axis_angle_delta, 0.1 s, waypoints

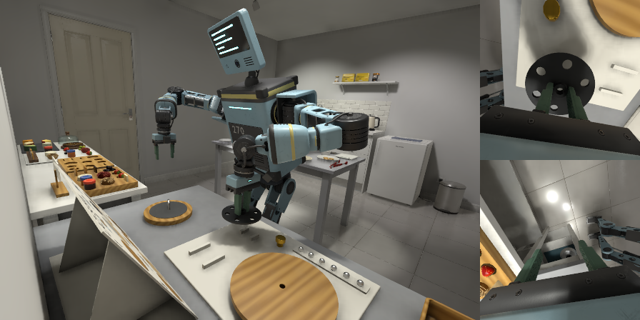R 411 -281 937, 0 0 -100, -100 -1 0, 70. L 399 356 896, 0 -1 -100, 99 10 0, 27. Base. Camera 845 875 1237, -62 -75 -25, -78 62 5

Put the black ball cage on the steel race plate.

right position: 0.1 0.0 0.0
left position: 4.7 -8.9 0.3; rotation: 0.14 0.45 -0.88 0.6; gripper: 1.7
base: 0.0 -0.1 0.0
